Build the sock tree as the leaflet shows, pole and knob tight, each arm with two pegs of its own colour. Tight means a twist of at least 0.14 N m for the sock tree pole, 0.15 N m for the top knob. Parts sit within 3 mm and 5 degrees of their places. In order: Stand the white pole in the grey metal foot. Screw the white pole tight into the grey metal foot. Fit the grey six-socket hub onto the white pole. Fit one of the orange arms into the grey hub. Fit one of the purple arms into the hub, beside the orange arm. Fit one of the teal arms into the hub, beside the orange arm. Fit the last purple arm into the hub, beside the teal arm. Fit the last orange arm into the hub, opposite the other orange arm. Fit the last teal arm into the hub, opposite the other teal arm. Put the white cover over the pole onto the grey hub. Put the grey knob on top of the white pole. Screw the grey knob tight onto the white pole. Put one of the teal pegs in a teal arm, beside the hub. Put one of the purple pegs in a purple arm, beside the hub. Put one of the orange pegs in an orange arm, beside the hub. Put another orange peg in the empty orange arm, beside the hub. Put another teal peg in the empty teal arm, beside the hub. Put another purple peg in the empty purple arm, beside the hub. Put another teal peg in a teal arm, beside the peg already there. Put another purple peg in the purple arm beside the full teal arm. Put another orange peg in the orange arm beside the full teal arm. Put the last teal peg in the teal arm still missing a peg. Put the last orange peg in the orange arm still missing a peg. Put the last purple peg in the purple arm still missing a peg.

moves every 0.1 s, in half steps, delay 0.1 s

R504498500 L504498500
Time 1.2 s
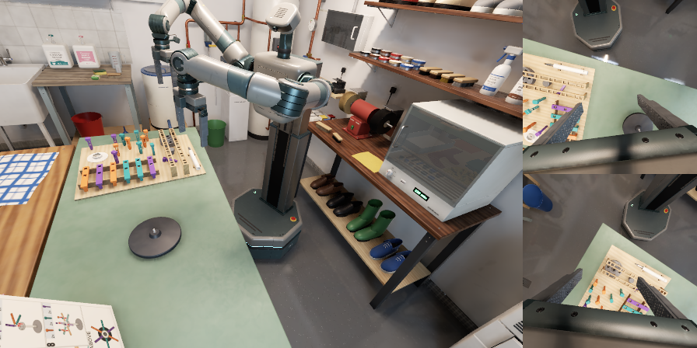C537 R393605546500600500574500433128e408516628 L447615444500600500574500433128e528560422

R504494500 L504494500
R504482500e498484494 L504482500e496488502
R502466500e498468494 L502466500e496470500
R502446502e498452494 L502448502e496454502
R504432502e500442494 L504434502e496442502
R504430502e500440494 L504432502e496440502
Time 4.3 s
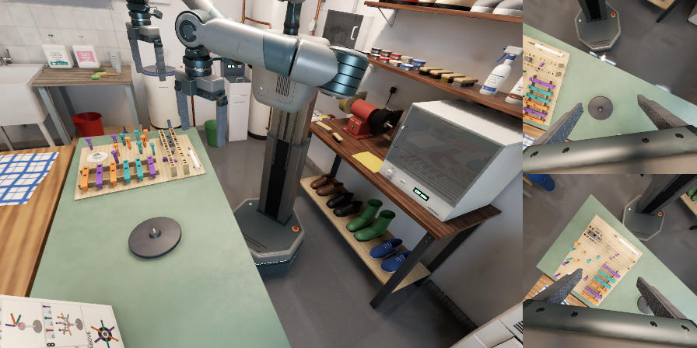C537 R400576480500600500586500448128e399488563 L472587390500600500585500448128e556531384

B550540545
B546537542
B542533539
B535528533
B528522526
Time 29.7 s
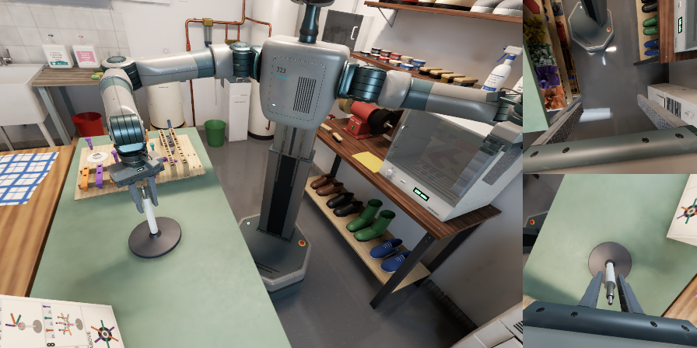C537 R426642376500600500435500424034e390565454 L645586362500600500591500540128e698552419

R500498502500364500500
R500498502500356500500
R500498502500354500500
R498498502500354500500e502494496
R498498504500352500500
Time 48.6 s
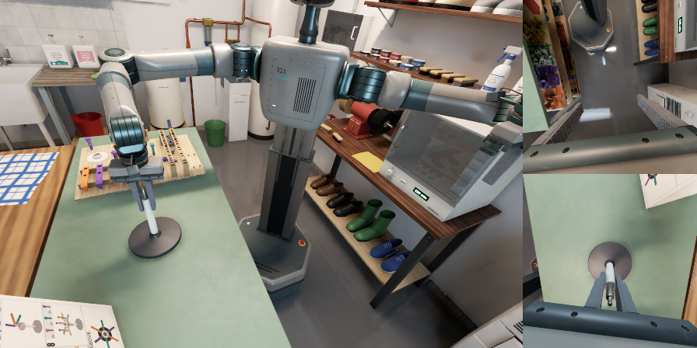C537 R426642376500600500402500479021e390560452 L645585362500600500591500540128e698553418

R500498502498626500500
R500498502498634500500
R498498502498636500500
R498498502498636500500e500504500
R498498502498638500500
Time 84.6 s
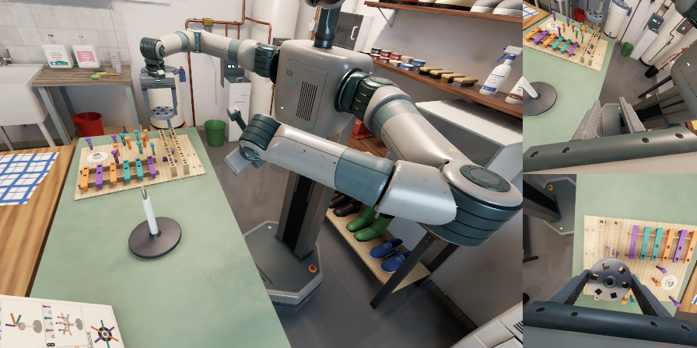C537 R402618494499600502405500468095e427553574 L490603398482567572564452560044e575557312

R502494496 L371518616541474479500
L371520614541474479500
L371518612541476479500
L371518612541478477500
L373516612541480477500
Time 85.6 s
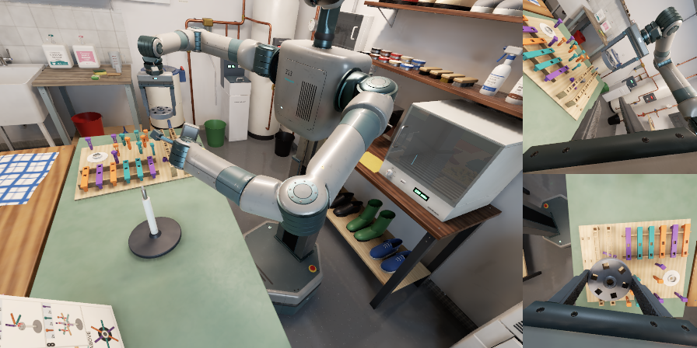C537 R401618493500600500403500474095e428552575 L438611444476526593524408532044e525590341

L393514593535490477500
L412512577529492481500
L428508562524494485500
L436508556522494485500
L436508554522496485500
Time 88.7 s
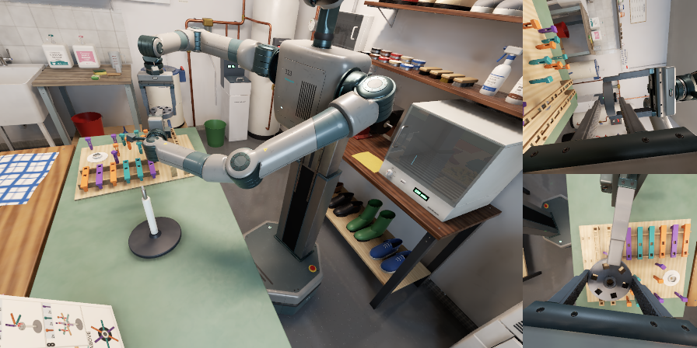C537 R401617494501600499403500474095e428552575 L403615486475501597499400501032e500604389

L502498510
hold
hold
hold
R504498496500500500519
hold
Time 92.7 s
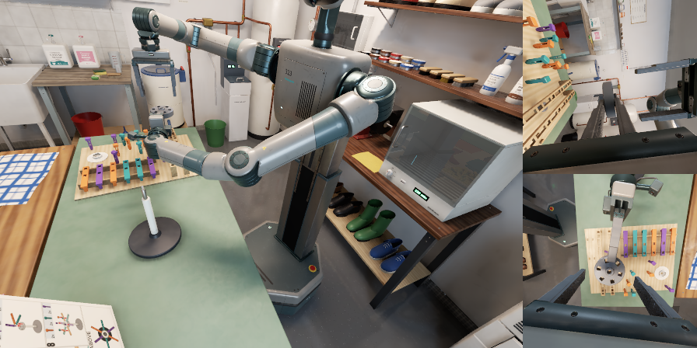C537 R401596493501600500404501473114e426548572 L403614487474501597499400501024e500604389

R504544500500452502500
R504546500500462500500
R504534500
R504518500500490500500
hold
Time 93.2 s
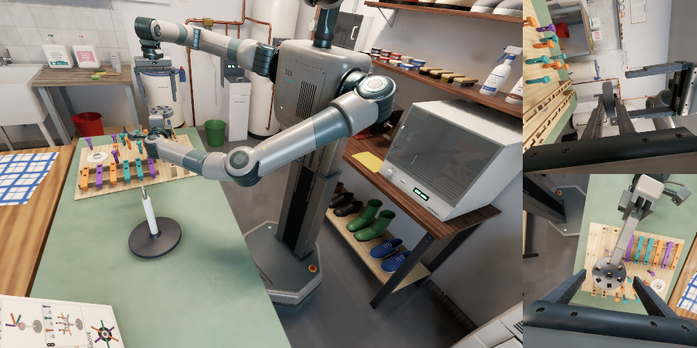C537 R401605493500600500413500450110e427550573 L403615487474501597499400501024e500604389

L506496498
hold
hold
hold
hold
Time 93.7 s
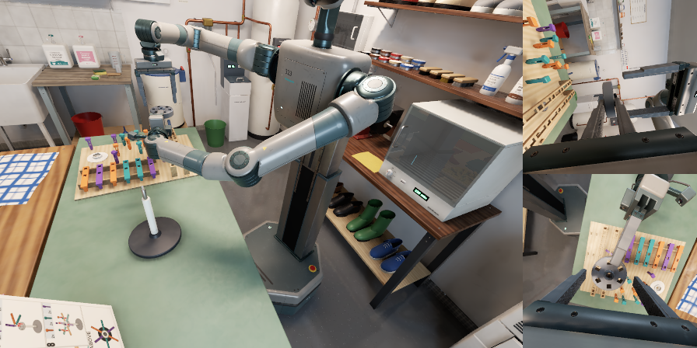C537 R401605493500600500414500450110e427550573 L403614487474501597499400501024e500604389

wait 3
R504514502
R504530506
R504544508
R502548506
R504548502
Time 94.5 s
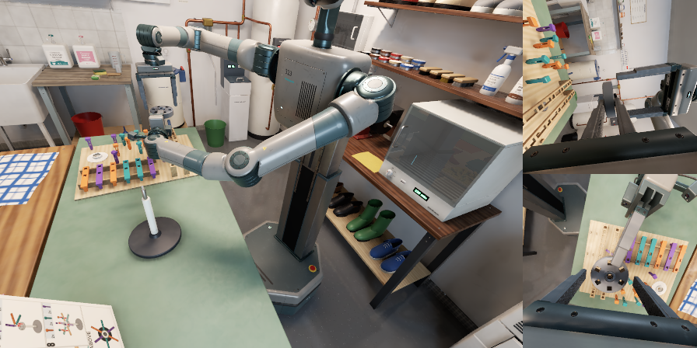C537 R401612494500600500414500449110e428552574 L403614487474501597499400501024e500604389

R502542500
R504528500
hold
hold
R504498500500500502477
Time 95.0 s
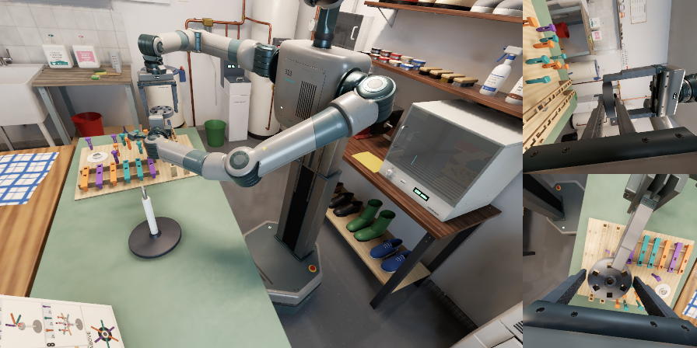C537 R401617494500600500414500450110e428553575 L403614487474501597499400501024e500604389

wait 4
R504498500500500500490
hold
hold
L504498500500500500520
hold
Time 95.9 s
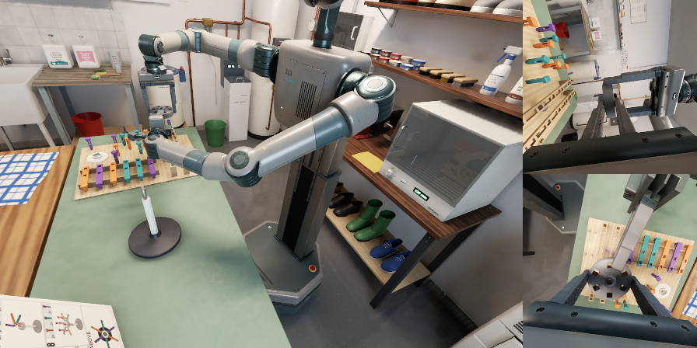C537 R401617494500600500414500450094e428553575 L403614487474501597499400501038e500604389

hold
hold
L508496490
L511496472
L518496447e511496460
L524496425
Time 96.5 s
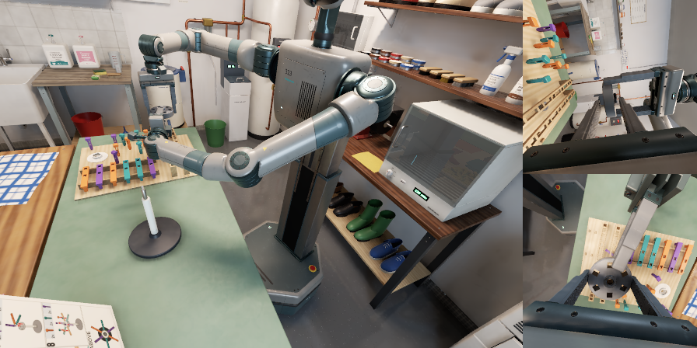C537 R401617495500600500414500450094e428553575 L404614483474501597499400501044e501604386

L526496419
L524496425
L530496437496500504500
L546494443490500508500
L560492444484500512500
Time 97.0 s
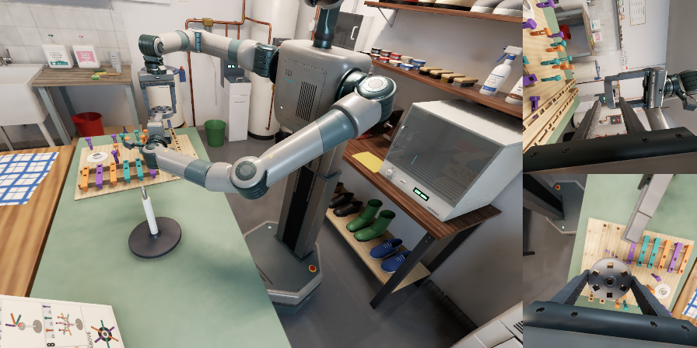C537 R401617494500600500414500450094e428553575 L408614470474502596500400502044e506603373

L568490442482502515500
L572488442480502517500
L570486442480504517500
L580486434475504519500
L598484419469506521500
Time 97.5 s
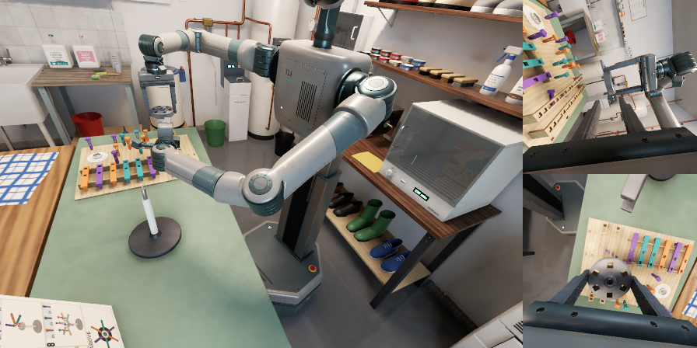C537 R402617494500600500414500450094e428553575 L421613459473512596510402515044e517598354

L615480403463508525500
L629478392461512527500
L633478388459514527500e599402387
L635480388459516527500
L633478388459516527500
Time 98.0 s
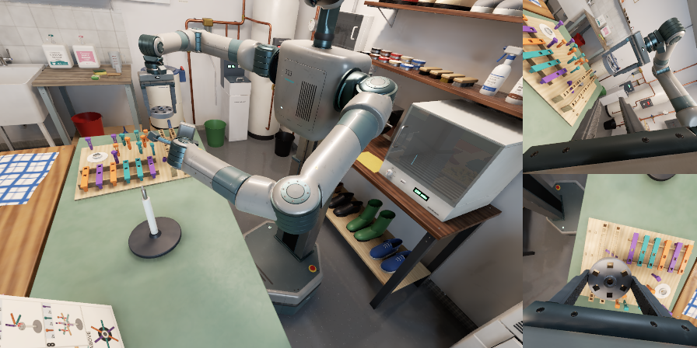C537 R402617494500600500414500450094e428553575 L444609439474531591528412538044e536581330

L633478388459518527500
L633478388459520525500
L633478386459522525500
L633480386459524523500e625428452
L633478384459526521500e629432460
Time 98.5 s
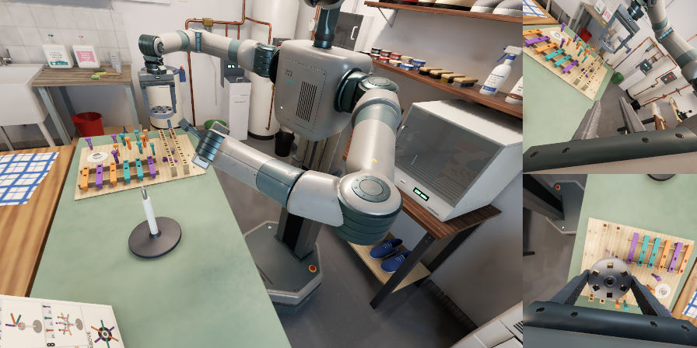C537 R402617494500600500414500450094e428553575 L470605416476552582548433556044e561564315

L633478384459528521500e627434470
Re498496496 L633478384459528519500
L633478384459530519500
L635476384460530517500
L635478382460532515500
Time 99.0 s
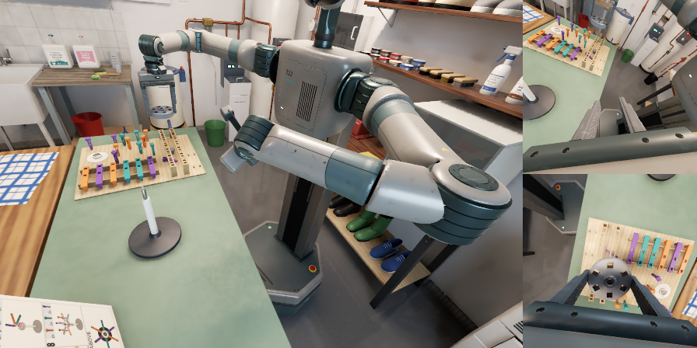C537 R401617494500600500414500450094e428553575 L495601393480570569567459561044e589553311

L635476382460532513500
L633476382460534513500
L633476382462536511500
L635476382462536509500
L635474382462538507500e613486531
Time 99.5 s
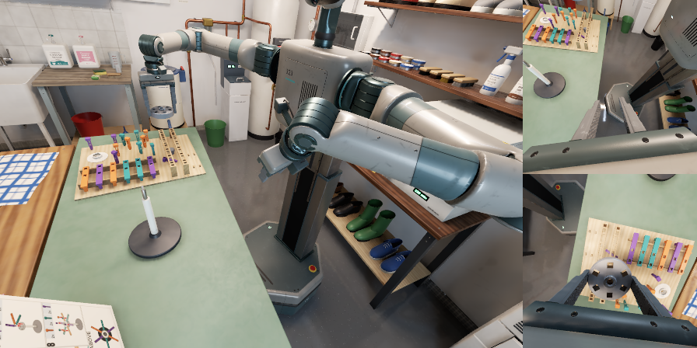C537 R402617494500600500414500450094e428553575 L522596370485584552583482553044e616549314

L635474382462538507500e613486537
L633472382464538505500
L633472380464538503500
L635472380464540501500
L635472380464540499500
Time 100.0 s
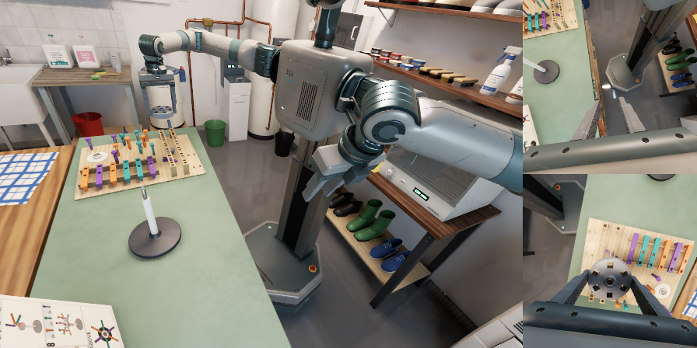C537 R402617494500600500414500450094e428553575 L548591346491594532595499532044e639548322

L635472380464540497500
L625474390468538497500
L605478409474532495500
L588480425478526495500
L574482434480522495500
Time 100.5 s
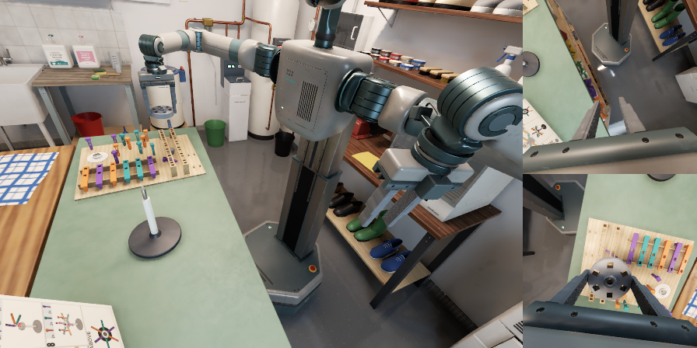C537 R402617494500600500414500450094e428553575 L572587324496599513600503507044e653551331

L570482436482522495500
L568484438482522495500
L559486450486518494500
L539490471
L520494487
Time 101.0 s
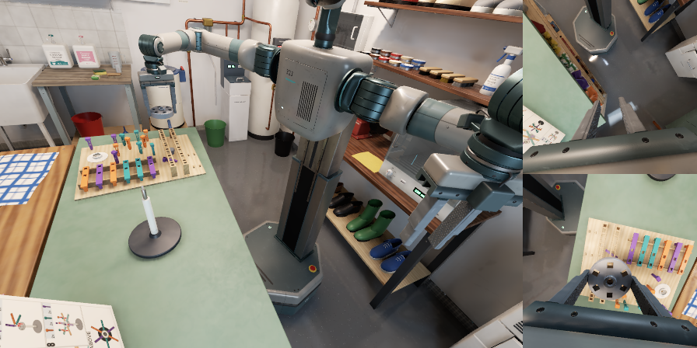C537 R402617494500600500414500450094e428553575 L585584312500600501600500493044e658552335

hold
hold
hold
hold
hold
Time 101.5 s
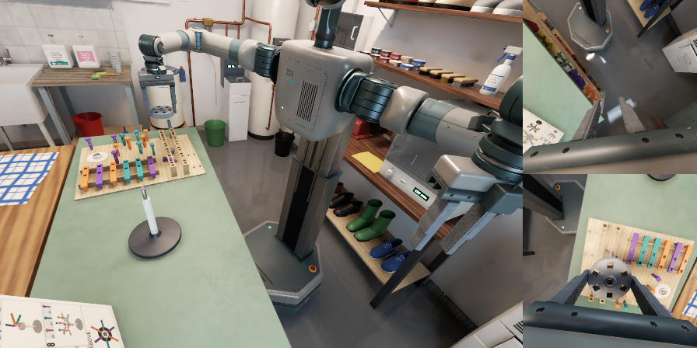C537 R402617494500600500414500450094e428553575 L586583311501600500600499492044e659552335

L500500504
hold
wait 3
R502474502
R502452494
R495442462500496500500e473480461
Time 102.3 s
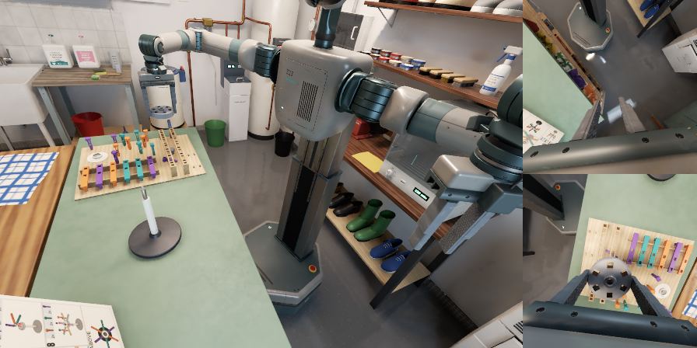C537 R402615494500600500414500450094e428552575 L586584311501600500600499492044e658552335

R488448424500490500500e450476425
R481460387500486500500e433472392
R476470363500482500500e428472372
R476474351500482500500
R476474349500482502500
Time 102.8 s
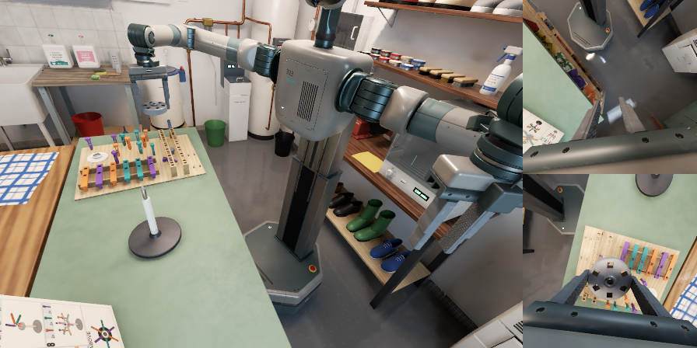C537 R398607476500600500418500443094e416547555 L586584311501600500600499492044e658552335

R476474349498482502500
R476474351498482502500
R478476355498482502500
R478478363498482502500e476480359
R481482387498484502500e485484380
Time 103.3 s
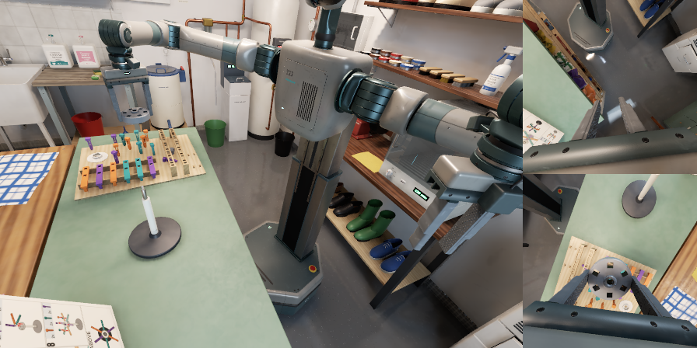C537 R393602446500600501426501433094e407543526 L586584311501600500600499492044e659552335

R486486414498486502500e491488408
R491492452498490502500e496492446
R495496480
hold
hold
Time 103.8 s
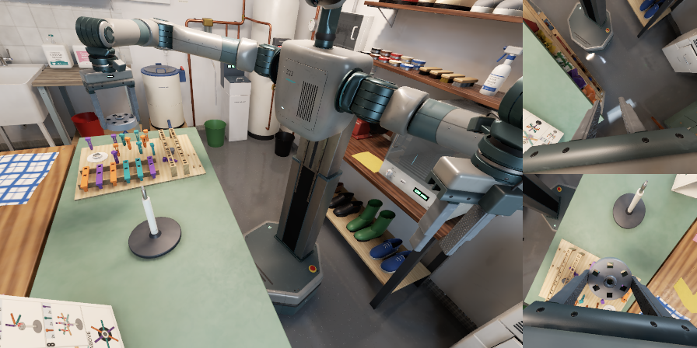C537 R391600431499600500431500428094e406541515 L586584311501600500600499492044e659552335

hold
hold
R502498502
hold
R500498506
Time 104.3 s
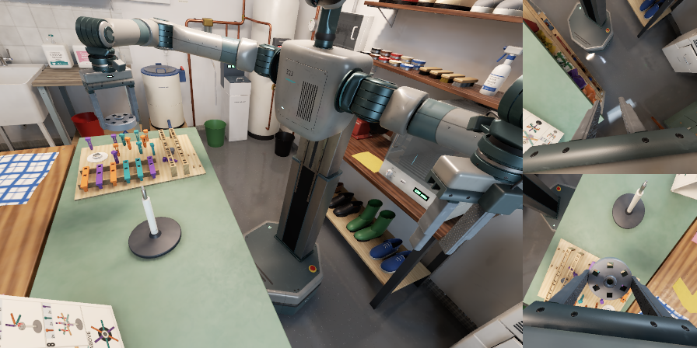C537 R390600431499600500431499427094e406541515 L586584311501600500600499492044e659552335

hold
hold
hold
hold
B500500501
B499497508
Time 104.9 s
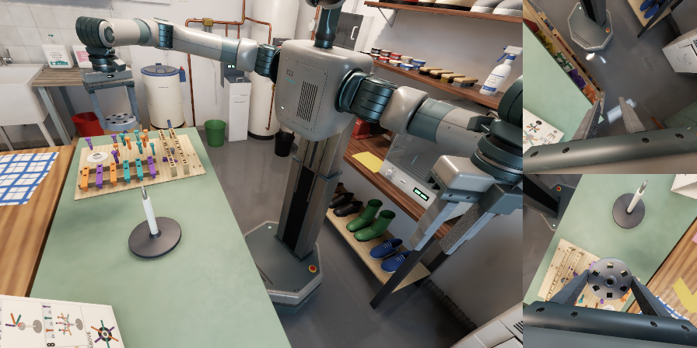C537 R390600431499600500431499427094e406541515 L586584311501600500600499492044e659552335

B497491521
B495484536
B493478550
B491473561
B490470570
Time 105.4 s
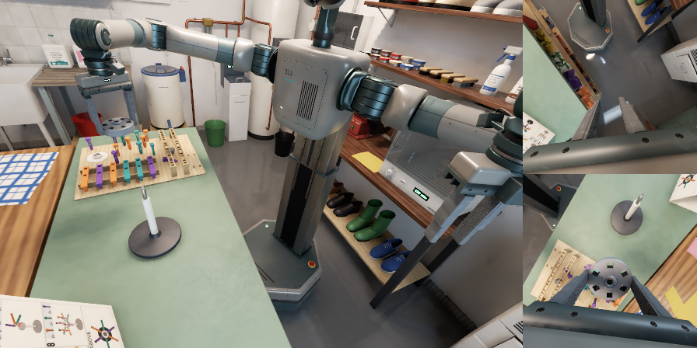C537 R394600418499600500440499420094e399541501 L602584321501600501600499503044e674552358

B490468575
B491468576
B491468573
B492471568
B492475559
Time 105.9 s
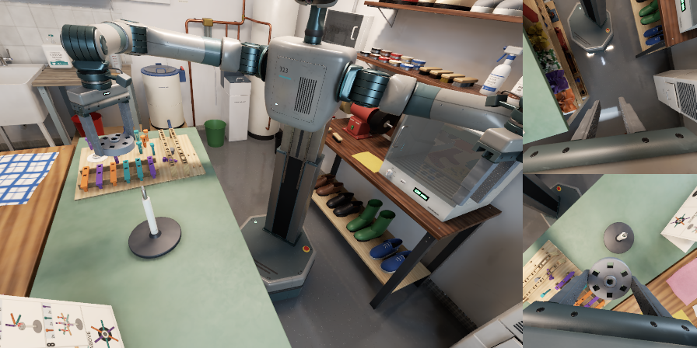C537 R407600390499600500463500407094e390541471 L633584351501600501596499529044e693552405

B494481547
B495487532
B498493516
hold
hold
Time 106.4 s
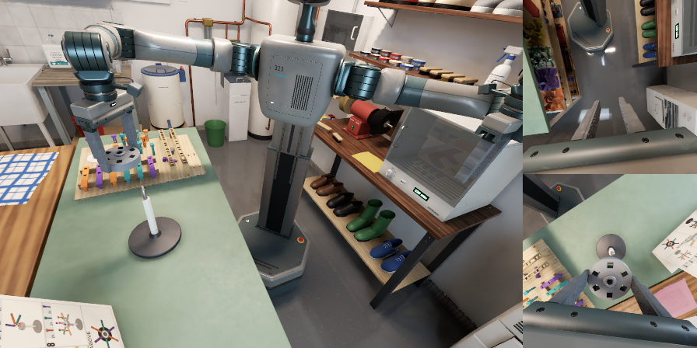C537 R415600379499600500475499403094e389541459 L644583368501600500591499541044e696552424

hold
hold
hold
hold
hold
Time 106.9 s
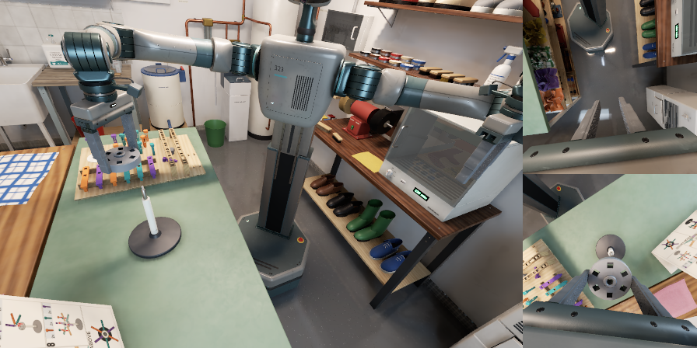C537 R415600379499600500475499403094e389541460 L644584368501600501591499541044e696552424

hold
hold
hold
hold
R498514504
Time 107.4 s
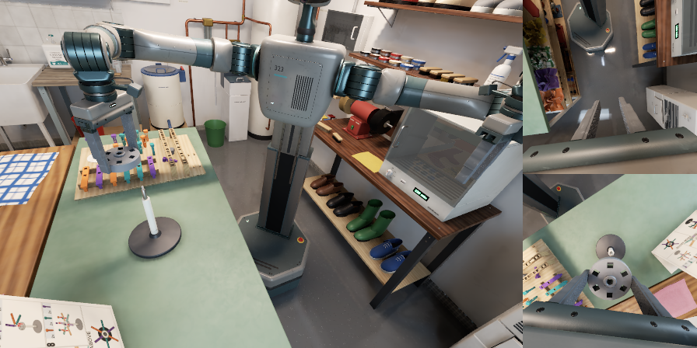C537 R415600379499600500475499403094e389541460 L644584368501600501591499541044e696552424

R494534506
R492558506
R490572508500500498500
R492568506
R494558506
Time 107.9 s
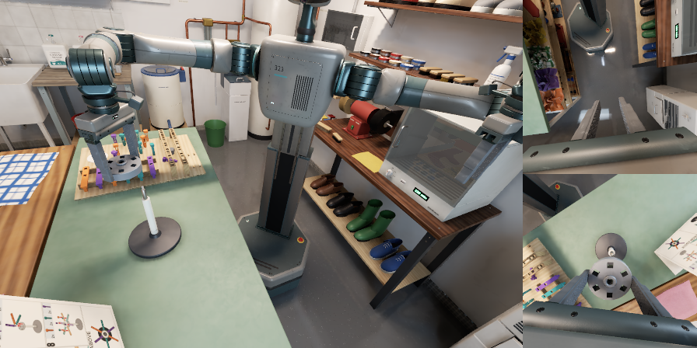C537 R414611379500600500475500403094e388547461 L644584368501600501591499541044e696552424

R496534504
R498516504
hold
hold
hold
hold
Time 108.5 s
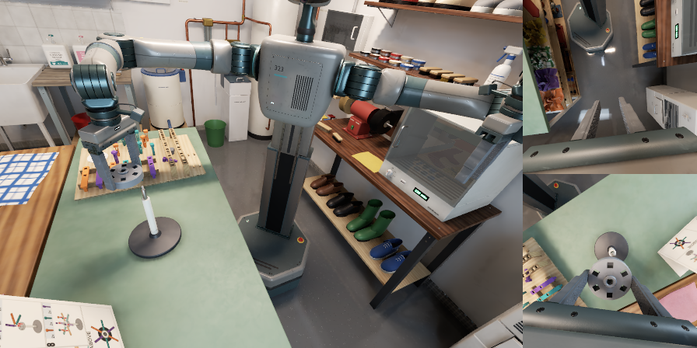C537 R413615380500600500475500403094e387549461 L644584368501600501591499541044e696552424

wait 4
R520498497
R542498493500502502500
R564500486e521492459
R570502484
R556514488502500502500
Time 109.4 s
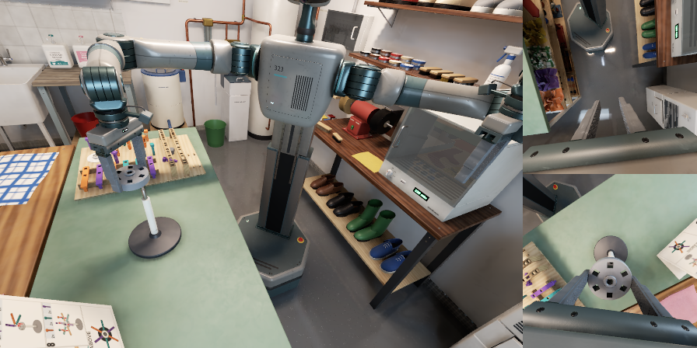C537 R421616377499600500474500403094e389548457 L644584368501600501591499541044e696552424

R536526493
R516532500
R504530502
R498526504
R498520504
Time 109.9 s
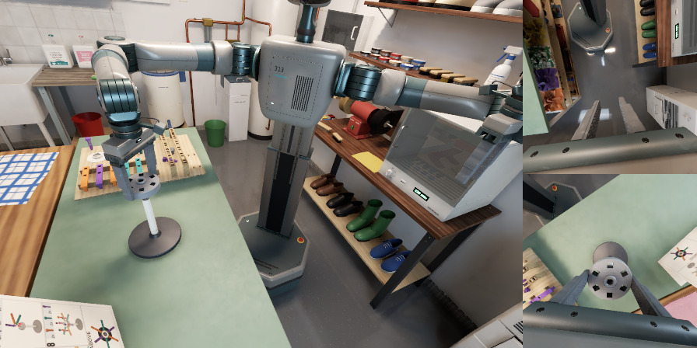C537 R426622376499600501474500403094e391551453 L644584368501600501591499541044e696552424

hold
R500506502
hold
hold
hold
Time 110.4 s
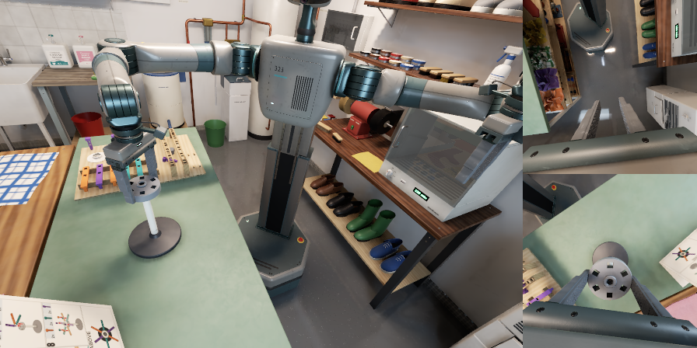C537 R426623376499600501474500403094e391552453 L644584368501600501591499541044e696552424

hold
R500512504
R500526504
R500538504
R498540502
R498530502
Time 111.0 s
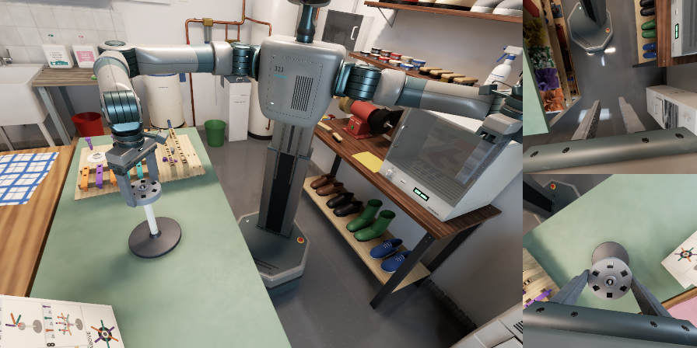C537 R426628376498600501474500403094e391555453 L644584368501600501591499541044e696552424

hold
hold
hold
R500502504500500500516
hold
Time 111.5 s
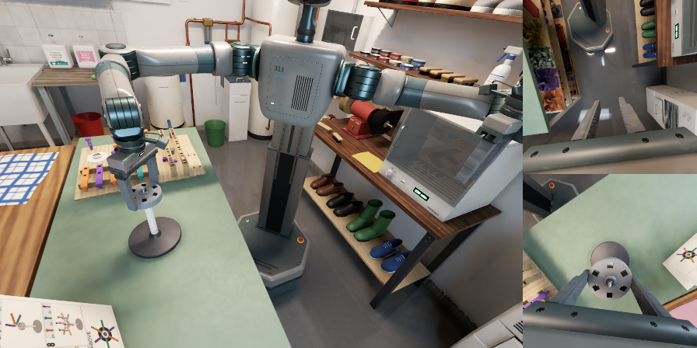C537 R426630376499600501474500403103e391556453 L644584368501600501591499541044e696552424

hold
hold
R498482502
R498458502
R494430504498502500500e498462504
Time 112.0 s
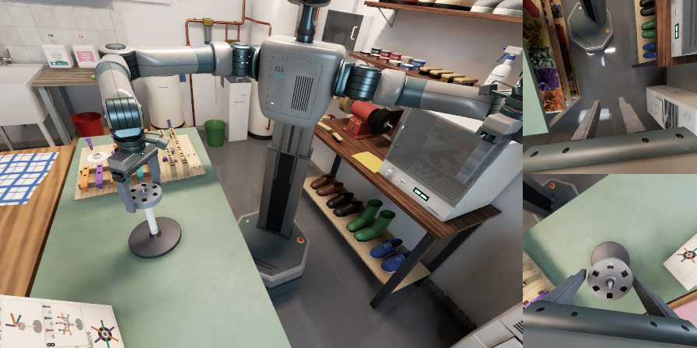C537 R426629376499600501474500403110e391555453 L644584368501600501591499541044e696552424

R486408510500508500500
R463422525500516500500
R427468546500524500500
R396518565500530500500
R376552578500532500500
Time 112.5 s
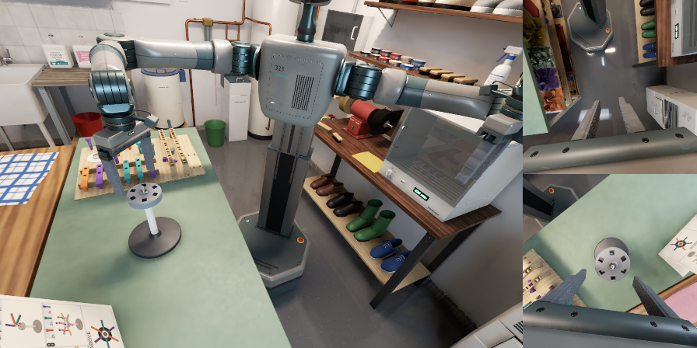C537 R417618381498600500464500407110e387550461 L645584368501600501591499541044e696551424

R368564580500534498500e463528597
R368568580500534500500e465524595
R370568580500534500460
R372568580500534500460
R370566580500534500460
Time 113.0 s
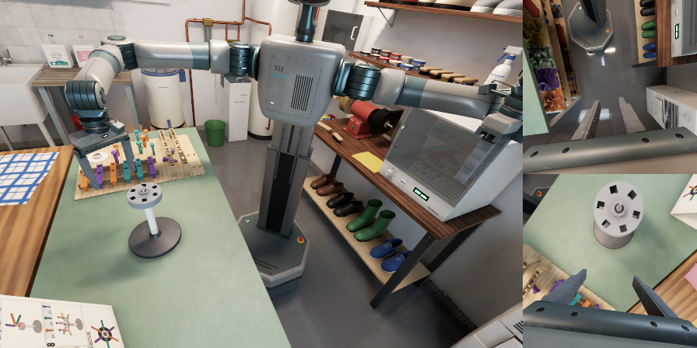C537 R391632397499600501443500418077e380555481 L644584368501600501591499541044e696552424

R370568580498534500460
R368568580498534500465
R370566578498534500500e492518554
R370566578500534502500 Le498498496
R370566578500534502500
